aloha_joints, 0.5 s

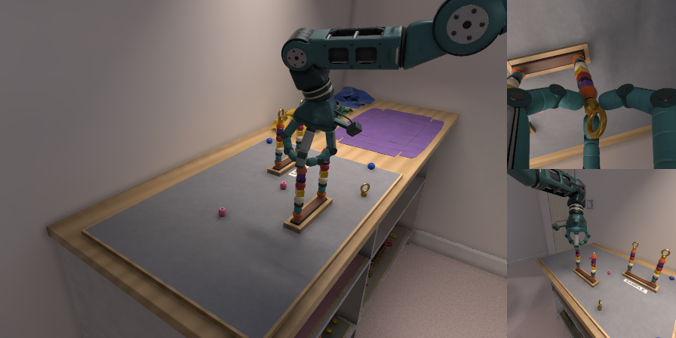R joints -12 49 36 -17 -106 -40, 594 99 170, 15 17 -97, 63 75 23, 20, tips 0 -18 136, 16 9 136, -16 9 136. Torso joints 836. Base. Camera 259 738 510, 52 -73 -44, -81 -59 2
[-0.210, 0.848, 0.626, -0.293, -1.842, -0.690, 0.13, 0.000, -0.018, 0.136, 0.016, 0.009, 0.136, -0.016, 0.009, 0.136, 0.836, 0.000, 0.000, 0.000]

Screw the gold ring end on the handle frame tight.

[-0.223, 0.727, 0.871, -0.457, -1.503, -1.758, 0.13, 0.000, -0.018, 0.136, 0.015, 0.009, 0.136, -0.016, 0.009, 0.137, 0.836, 0.000, 0.000, 0.000]
